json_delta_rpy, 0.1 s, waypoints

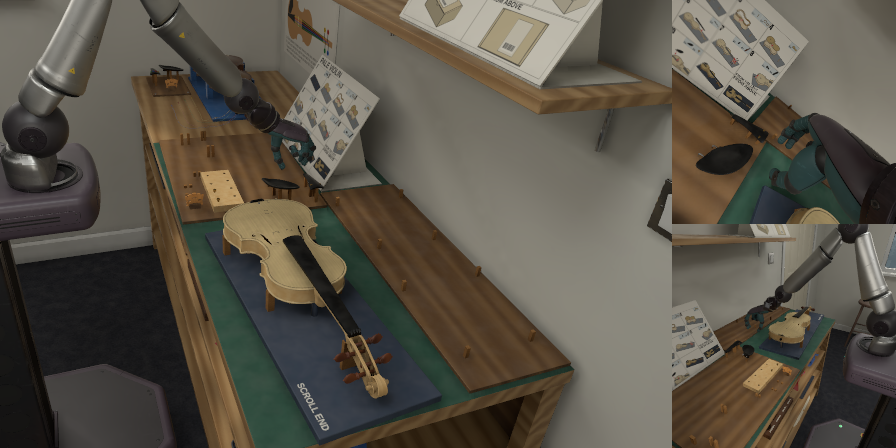R 609 46 150, 13 5 -99, 99 8 13, 40, tips 15 20 124, 24 74 125, 6 75 125, -10 40 66, -21 39 59. Base. Camera 150 -1195 775, 37 77 -52, 92 -39 8

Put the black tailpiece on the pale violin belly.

{"arm": {"position": {"x": 37.7, "y": 31.7, "z": -8.0}, "rotation": {"roll": -1.4, "pitch": 3.2, "yaw": -0.1}, "grip": 0.38, "thumb": {"thumb_x": 0.0, "thumb_y": 2.6, "thumb_z": 0.0}, "index": {"index_x": 0.0, "index_y": -1.4, "index_z": 0.1}, "middle": {"middle_x": 0.0, "middle_y": -1.0, "middle_z": 0.1}, "ring": {"ring_x": 0.0, "ring_y": 0.0, "ring_z": -1.5}, "little": {"little_x": 0.1, "little_y": 0.0, "little_z": -1.1}}, "base": {"forward": 0.0, "left": 0.8, "turn_left": 0.0}}
